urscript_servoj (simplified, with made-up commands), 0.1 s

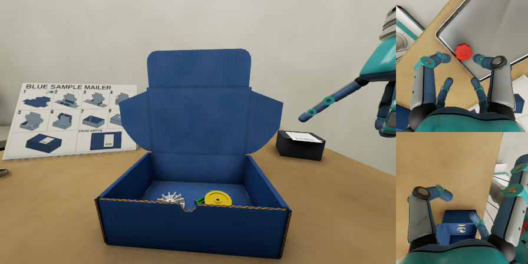R joints 91 80 -73 128 106 -87 -63, 358 -272 157, -1 0 -100, -65 76 1, 46, tips 0 -30 111, 97 0 108, 0 29 111, -97 0 108. L joints 94 102 -107 99 105 -70 -76, 389 551 82, 0 0 -100, -6 100 0, 58, tips 0 36 123, 36 0 123, 0 -36 123, -35 0 123. Torso joints 366. Base. Head 0 14. Camera 171 0 206, 97 0 -25, 0 -100 0
right: servoj([1.5892, 1.4043, -1.2784, 2.2400, 1.8490, -1.5098, -1.1071])
right: rq_move(162)
right: set_thumb([0.000, -0.030, 0.111])
right: set_index([0.097, 0.000, 0.108])
right: set_middle([0.000, 0.029, 0.111])
right: set_ring([-0.097, 0.000, 0.108])
left: servoj([1.6462, 1.7817, -1.8706, 1.7353, 1.8300, -1.2288, -1.3292])
left: rq_move(138)
left: set_thumb([0.000, 0.036, 0.123])
left: set_index([0.036, 0.000, 0.123])
left: set_middle([0.000, -0.036, 0.123])
left: set_ring([-0.035, 0.000, 0.123])
set_torso([0.366])
set_base([0.000, 0.000, 0.0000])
set_head([0.0013, 0.2493])

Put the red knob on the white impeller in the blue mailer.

right: set_thumb([0.000, -0.031, 0.111])
right: set_middle([0.000, 0.030, 0.111])
left: servoj([1.6279, 1.7787, -1.8737, 1.7056, 1.8385, -1.2140, -1.3684])
left: rq_move(137)
left: set_index([0.035, 0.000, 0.123])
left: set_ring([-0.036, 0.000, 0.123])
set_base([0.000, 0.000, 0.0001])
